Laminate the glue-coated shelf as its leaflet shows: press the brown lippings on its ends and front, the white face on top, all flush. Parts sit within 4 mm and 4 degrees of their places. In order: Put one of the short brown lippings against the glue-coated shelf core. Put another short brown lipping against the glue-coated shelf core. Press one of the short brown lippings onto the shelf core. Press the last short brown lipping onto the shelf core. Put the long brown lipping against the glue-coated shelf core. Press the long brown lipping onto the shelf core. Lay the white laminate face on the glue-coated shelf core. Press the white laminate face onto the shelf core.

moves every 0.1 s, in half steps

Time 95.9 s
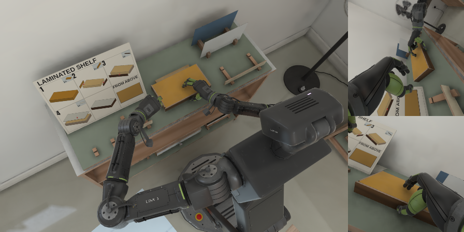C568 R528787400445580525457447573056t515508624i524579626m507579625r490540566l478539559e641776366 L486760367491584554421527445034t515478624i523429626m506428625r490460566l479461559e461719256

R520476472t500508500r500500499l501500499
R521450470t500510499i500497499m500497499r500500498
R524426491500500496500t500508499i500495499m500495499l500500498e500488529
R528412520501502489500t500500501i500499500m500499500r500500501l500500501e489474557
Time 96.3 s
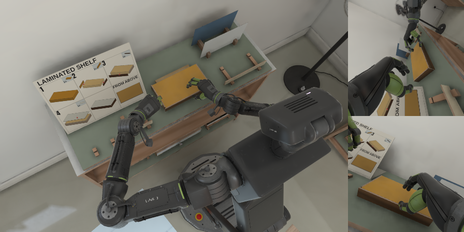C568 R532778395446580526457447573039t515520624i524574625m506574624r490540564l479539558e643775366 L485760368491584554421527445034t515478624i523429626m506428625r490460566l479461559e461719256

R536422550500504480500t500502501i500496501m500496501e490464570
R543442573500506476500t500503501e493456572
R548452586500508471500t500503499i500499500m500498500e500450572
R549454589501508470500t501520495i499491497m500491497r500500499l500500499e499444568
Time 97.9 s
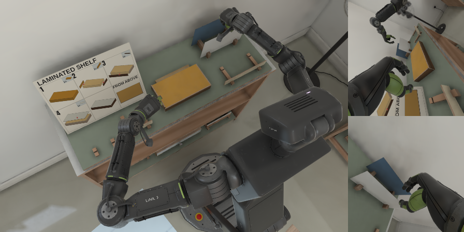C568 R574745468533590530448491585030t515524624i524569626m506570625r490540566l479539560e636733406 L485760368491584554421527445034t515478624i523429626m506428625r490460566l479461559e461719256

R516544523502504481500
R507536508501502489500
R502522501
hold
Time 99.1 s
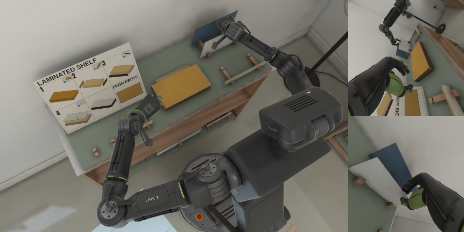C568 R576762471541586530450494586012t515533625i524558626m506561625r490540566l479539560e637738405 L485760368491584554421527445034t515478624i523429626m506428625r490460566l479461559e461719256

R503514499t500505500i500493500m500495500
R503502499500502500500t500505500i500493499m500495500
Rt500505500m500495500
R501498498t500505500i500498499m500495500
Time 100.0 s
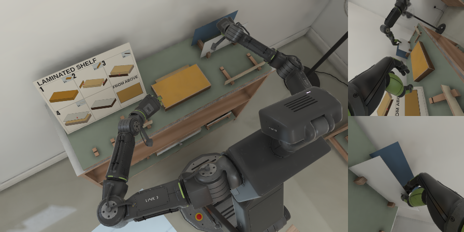C568 R576763471541586530450494587000t515541624i524553626m506553625r490540565l479539558e636739404 L485760368491584554421527445034t515478624i523429626m506428625r490460566l479461559e461719256

Rr500500497l501501497
R503492497i498489495m499492495r500500497 Lt500496500i500506500m500505500
R503464497m499492496l500500498
R499434493503496499500r500500497l500500498 Lt500496500i500506500m500505500
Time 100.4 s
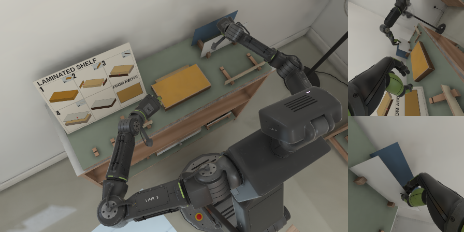C568 R576761471541586529450494587000t516541624i525552626m505552625r491540561l479540555e636738405 L485760368491584554421527445027t515475624i523433626m506432625r490460566l479461559e461719256

R487424470507486490500 Lt500496500i500506500m500505500
R471438443511474481500t501517493i496490496r499500497l500501498 Li500506500m500505500
R459456426515466476500 Lt500496500i500506499m500505500
R455470420517462473500 Lt500496500i500506499m500505500
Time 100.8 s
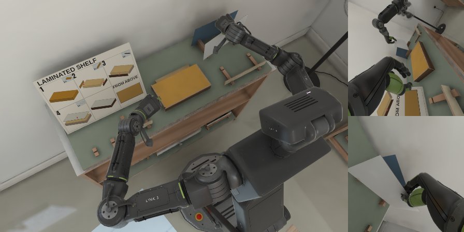C568 R572748463544580541439494579000t515541624i524551625m505552625r490540559l479540553e635734406 L486760368491584554421527445018t515472624i523439626m506437625r490460566l479461559e461719256

R455476415516462470500r500501498l500501498 Lt500496500i500505500m500505500
R457478416516462470500e482490505 Lt500496500i500504500m500505500
R458480419517462473500e481486507 Lt500496500i500504500m500505500
R462484421517462473500 Lt500496500i500505500m500505500
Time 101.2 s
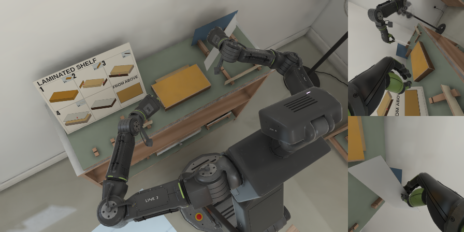C568 R562743446545563563418501557000t515541624i524551626m505552625r490541557l478541551e632733407 L485760368491584554421527445008t515467624i524445625m506443625r490460566l479461559e461719256

R462488425515462472500t501517493r500502499 Lt500496500m500505500
R464490430515462472500 Lt500496500m500504500
R465494433515460472500 Lt500496500
R466496436518460471500 Lt500495500
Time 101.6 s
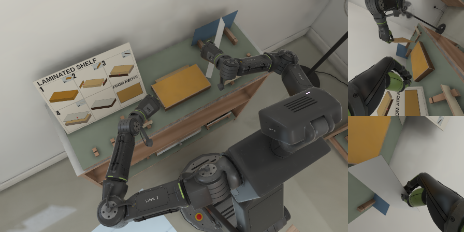C568 R552740430534543584406517529000t515541624i524551626m505552625r490543556l478541551e627731408 L485760368491584554421527445000t515462624i524450625m506449625r490460566l479461559e461719256

R467500438518462471500 Lt500495500
R470502442517462473500 Lt500496499i500502499m500503499
R472506445515460472500 Lt502483493i498509496m499509495r500500498l500499499
R477508450515460472500 Lt502479490i497511495m499511494r500500497l501500497
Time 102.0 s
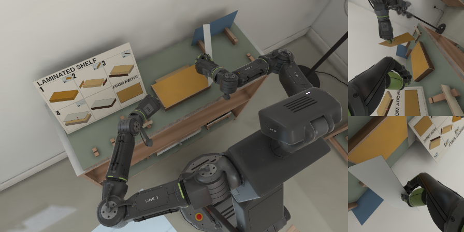C568 R544741417515526596407536505000t515541624i524551626m505552625r490543556l478541551e622729408 L485760368491584554421527445000t515458624i524450625m506450625r490460565l479461559e461719256

R480512453517462473500 Lt501488495i498506498m499506497l501499497
R482516454517462473500 Lt500498499i499502499m499501499r500500497
R486518458515462472500e496482505 Lt500499499i499501500m498500500r500500497l500500498
R489518462514462474500 Lt500499499l500500498
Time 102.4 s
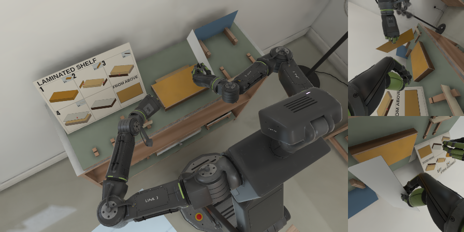C568 R538744408490513599418555485000t515541624i524551626m505552625r490543556l478541551e620726408 L485760368491584554421527445000t515458624i524450625m506451625r490460562l479460556e461719256

R494518471513468477500 Lr500499498
R497518477512472479500 Ll500499499
R497520477514472480500
R496524476515468478500
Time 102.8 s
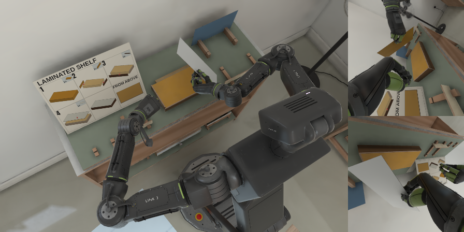C568 R536748402470506595434570474000t515541624i524552626m505552625r490543556l478541551e621724409 L485760368491584554421527445000t515459623i524450626m506451625r490459560l479460554e461719256

R497528479516464474500 Lr500500501l500500501
R495530482517462473500
R495532487516460470500
R493534490516460470500
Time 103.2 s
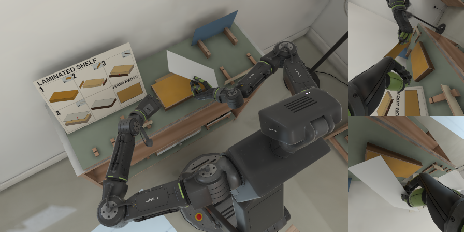C568 R533755397445504584458585469000t515541624i524552626m505552625r490543556l478541551e623720410 L485760368491584554421527445000t515459623i524450626m506451625r490459561l478460555e461719256

R493536497517462473500 Lt501497499
R493536501517462473500t500517494i497489496m501493497e504464506 L505498504
R494536504515460472500e502460505 L511496534499498506500e493508534
R494534504515462472500 L520494566496494514500m500501500
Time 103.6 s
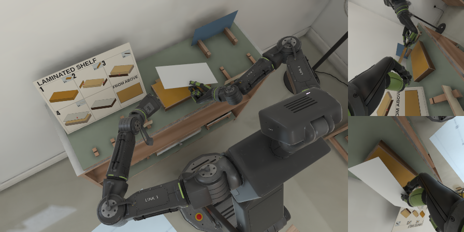C568 R530764397425509565487595472000t515541624i523551626m507552625r490543556l478541551e625713412 L486760370489584554421526444000t515459623i524450626m506451625r490459561l478460555e461720259

R494532504515466476500 L526488591494494517500
R494526504512472479500 L530488602493492519500
R497518503509480484500 L529488604495492520500
R498508499507486490500 L529488599496492518500
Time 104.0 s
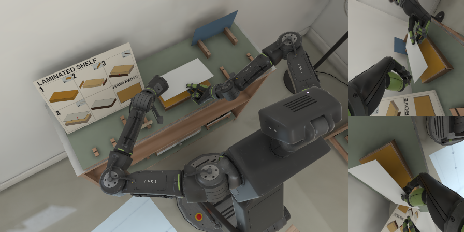C568 R528770397415516550506598480000t514541624i523551626m507552625r490543556l478541551e623708412 L490759389477584550421514440000t515459623i524450626m506451625r490459561l478460555e460725284

R501504498 L527490585495494515500
L524490573496496514500
L516494551498496510500
L512496532498498508500
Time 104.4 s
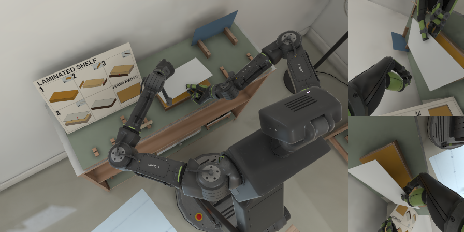C568 R528771397413517547510598482000t514541624i523551626m507552625r490543556l478541551e622707412 L495757408466582545423503436000t515459623i524450626m506451625r490459561l478460555e464727303

L506496511
L504496502
hold
hold
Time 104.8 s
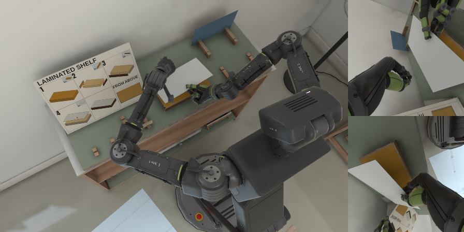C568 R528771397414517547510598482000t514541624i523551626m507552625r490543556l478541551e622707412 L496757410464582545423502436000t515459623i524450626m506451625r490459561l478460555e465726305

hold
R504514502493502501500t502517493 L517520510
R505530503488506503500 L532542521
R505530503488506503500 L542556528
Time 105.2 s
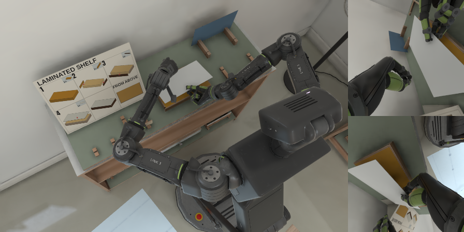C568 R529775397415519548508597476000t515541624i523551626m507552625r490543556l478541551e623710412 L500763413464582545423502436000t515459623i524450626m506451625r490459561l478460555e467729308

R504520502492504503500 L544556529502498501500
R503508499495502502500 L541552526
L535544520
L525532514
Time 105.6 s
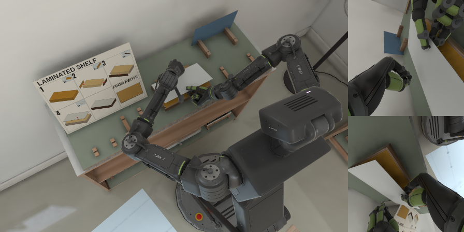C568 R529777398415520549507596472000t515541624i523551626m507552625r490543556l478541551e624712412 L507774418464582545424502435000t515459623i524450626m506451625r490459561l478460555e473736314

L516520509
L509508504
hold
hold
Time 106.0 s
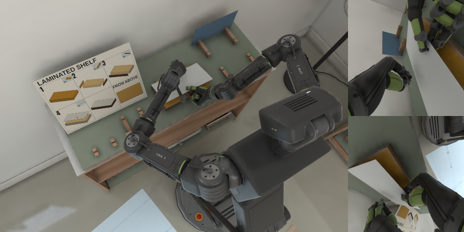C568 R529777398415520549507596473000t515541624i523551626m507552625r490543556l478541551e624712412 L509776420464582545424502435000t515459623i524450626m506451625r490459561l478460555e475738315

hold
hold
hold
R499498497 L499496497
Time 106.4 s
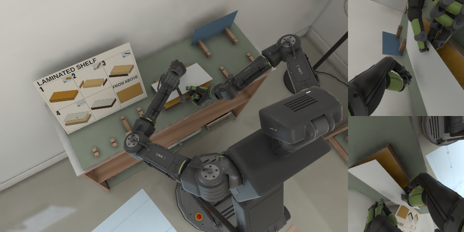C568 R529777398415520549507596473000t515541624i523551626m507552625r490543556l478541551e624712412 L509776420464582545424502435000t515459623i524450626m506451625r490459561l478460555e475738315

hold
hold
hold
R501504498502500501500 L503512499498500499500
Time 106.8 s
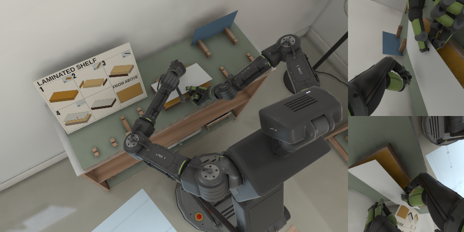C568 R528777398415520549507596473000t515541624i523551626m507552625r490543556l478541551e624712412 L509776419464582545424502435000t515459623i524450626m506451625r490459561l478460555e475737315

R500510500 L503524497
R502512501 L502528496
R503508499 L501524498
L501520498
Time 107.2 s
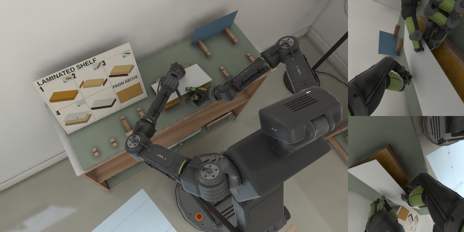C568 R528780398415520549507596473000t515541624i523551626m507552625r490543556l478541551e624714411 L509782419464582544424502435000t515459623i524450626m506451625r490459561l478460555e476740315

L502512496
L502508496
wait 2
Lt500496499
Lt501497499
Lt501497499
Rt502513495i499493497m499495497
R501494498t501505498i500498499m499498499
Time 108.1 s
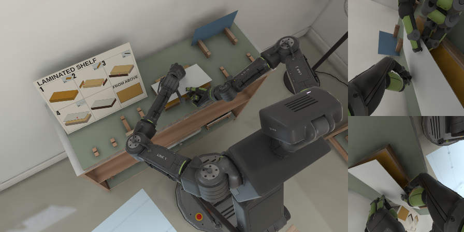C568 R529780398415520549507596473000t515541624i523551626m507552625r490543556l478541551e624714411 L509783420464582545424502435000t515460624i523451625m506451625r490459561l478460555e476741315

R501492498t500499500i500501500m500501500
R507494490t500497500i500503500m500503500
R511496481t500495500i499505500m501505500
R512500479t500492500i500512500m500508499r500498504l500500503 L500508496
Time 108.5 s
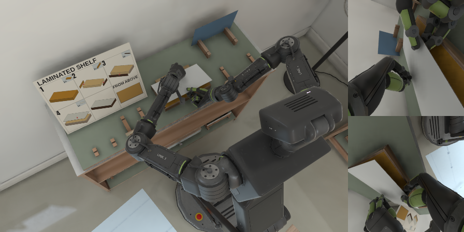C568 R530779396415519549507596473003t515538624i524555626m507556626r490543556l478541551e624714411 L509783420464582545424502435000t515460624i523451625m506451625r490459561l478460555e476741315

R511504481t500495500i500510499m499507499r500499504l500499503
R512508484i500505499m499505499r500498507l501498506
R509510484i500499500m499502500l500499503
R509510484i500496500m500499501r500500504l500500503 L499506497t500497499i501500500
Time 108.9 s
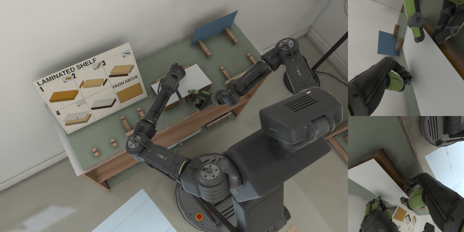C568 R532781393415520549507596473016t515533624i524564626m507564625r490541563l478540556e624717411 L509783420464582545424502435000t515460624i523451625m506451625r490459561l478460555e476741315

R509510486i500496500m500498501r500500502l500500502
R509512486i500496499m500497500r500500502
R511510485 L503502495
R532498484497502501500i500499500r500500502l501500501 L509488491
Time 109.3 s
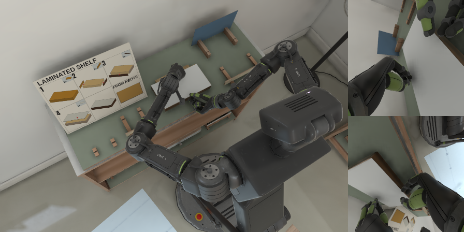C568 R533783390415519549507596473013t515533624i524560625m506561625r490541565l478540558e625720410 L509783420464582545424502435000t515460623i524451625m506451625r490459561l478460555e476741315

R554484488495506502500i500501500 L518476484
R567476502489514504500 L537474467
R572472520484520506500l500499501 L552488449i499501499e496508485
R573472529481524507500 L546506453
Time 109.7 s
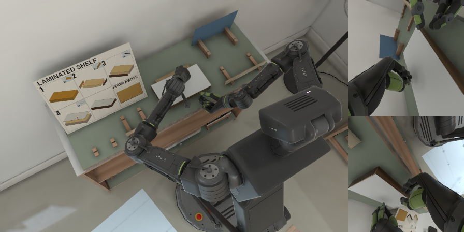C568 R547779391419521555501594465013t515533624i524561625m506561625r490541566l479539559e639718411 L516780413464582544424502435000t515459623i524450625m506451625r490459561l478460555e475742312

R570472530481524509500 L530516468
R559476525483520508500 L514518484
R544482518487514505500 L504512495
R524490511493508501500 L501512498i499502500
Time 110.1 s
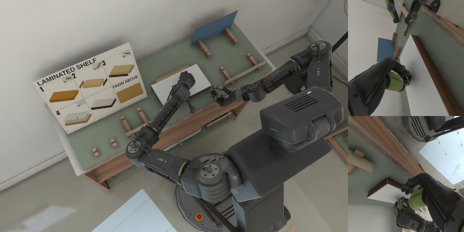C568 R560775396427525563490588454013t515533624i524561625m506561625r490541566l479539560e657715407 L520783409464582544424502435000t515459623i524450625m506451625r490459561l478460555e476744310

L499512497t500496500
L497518497t500497499
L497522497
L495526496
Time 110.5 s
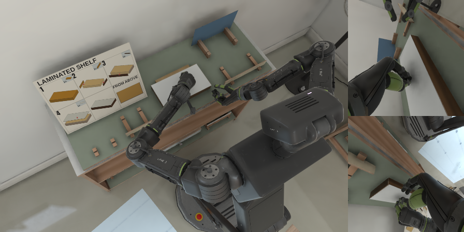C568 R561774397428526564490588453013t515533624i524561625m506561625r490541566l479539560e658714407 L521784409464582546424503435000t514461624i522454624m506451625r490459561l478460555e477745310

L494528495
L494528495i502497501
L492528494495498502500t501495499i502496501
hold
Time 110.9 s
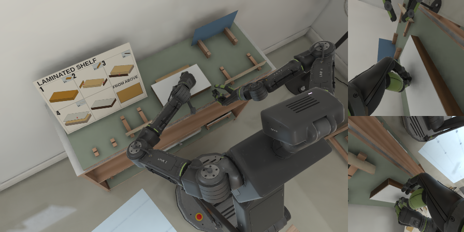C568 R561774397428526564490588453013t515533624i524561625m506561625r490541566l479539560e658714407 L521784409464581546424503435000t513462624i522455624m506451625r490459561l478460555e477745310

hold
Lt501496499
Li502496502
hold
R498498499
Li502495501
Lt501497498
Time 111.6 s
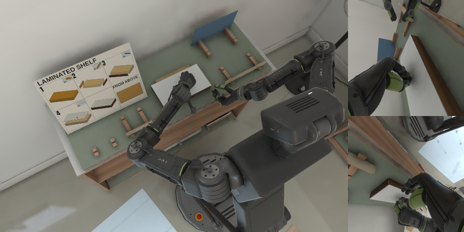C568 R561774397428526564490588453013t515533624i524561625m506561625r490541566l479539560e658714407 L521784410464581546424503435000t513461624i523454623m506451625r490459561l478460555e477745311

hold
Li502495502
R496500498
R496500500
hold
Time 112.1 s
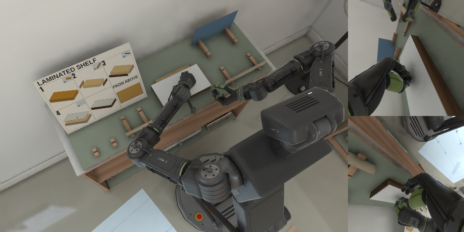C568 R561775397428526564490588453013t515533624i524561625m506561625r490541566l479539560e658714407 L521784410464581546424503435000t513461623i523454623m506451625r490459561l478460555e477745311

hold
hold
Rt500488500i500512500m500512500 L493498492t500501500i502492503m501498500
Rt500482500i500519500m500519500 L490468489t500511501i504482504m501486501r500500502l500500502
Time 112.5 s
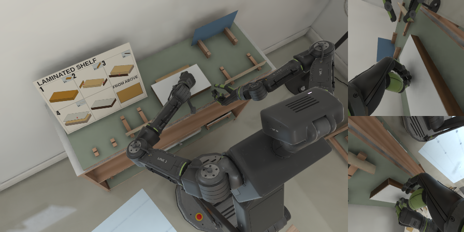C568 R561775397428526564490588453024t515527624i524567625m506567625r490541566l479539560e657714407 L520783409464582544424501435000t514462623i524449625m506450625r490459561l478460555e477745311

L486438478t499523501i504473503m501476502r499500503
L478418461t500525501i502474501m500475501r499499503
Ri500502500 L469426437t500517500i500482499m500482499r500500502l500500502
L460440420t501507500i497492499r500500502
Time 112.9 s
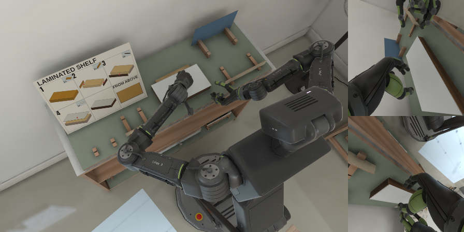C568 R561775397428526564490588453050t515515624i524579625m506580625r490541566l479539560e658714407 L515768399463582544424501435049t513486624i526421626m507423625r490459564l478460558e470738305

L452458408
L451470405t501500500r500501501
L454478413r500501501l501501501
L462482425
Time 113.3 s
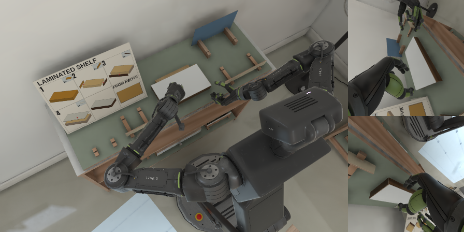C568 R560775397428526564490588453050t515514624i524579625m506580625r490541566l479539560e658714407 L505762380463582544424501435051t514487624i524420626m507421625r490460566l479460559e462730285

L473486448t500499500
L485492466t501499500i500501499
L494496484
hold
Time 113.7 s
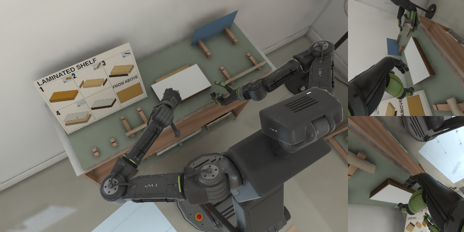C568 R560775397428526564490588453050t515514624i524579625m506580625r490541566l479539560e658714407 L502761374464582544424501435050t515486624i524421625m507421625r490460566l479461559e460726275

hold
hold
hold
R503498497
R504498495
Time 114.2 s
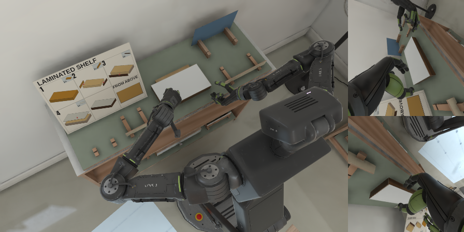C568 R561775397428526564490588453050t515514624i524579625m506580625r490541566l479539560e658714407 L502761374463582544424501435050t515486624i524421625m507421625r490460566l479461559e460726275

R503498497
hold
hold
hold
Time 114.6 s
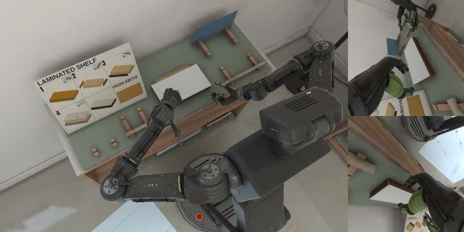C568 R561775397428526564490588453050t515514624i524579625m506580625r490541566l479539560e658714407 L502761374463582544424501435050t515486624i524421625m507421625r490460566l479461559e460726275

hold
hold
hold
hold
